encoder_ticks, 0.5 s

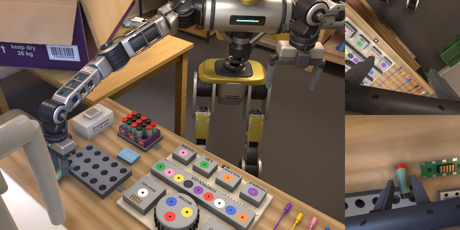R joints 56 51 -46 36 -116 75 9, 507 -580 43, 12 -7 -99, -50 -86 0, 35. L joints 111 33 -89 105 110 -97 74, 392 99 322, 0 0 -100, 0 100 0, 110. Torso joints 420. Base. Camera 1165 -178 797, -79 -5 -62, -8 100 1
2688,2627,1525,2453,726,2896,2148,35,3312,2422,1035,3244,3304,943,2887,110,420,0,0,2048

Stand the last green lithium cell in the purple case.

2694,2609,1520,2419,721,2884,2135,35,3312,2422,1035,3243,3304,943,2886,110,420,0,0,2048
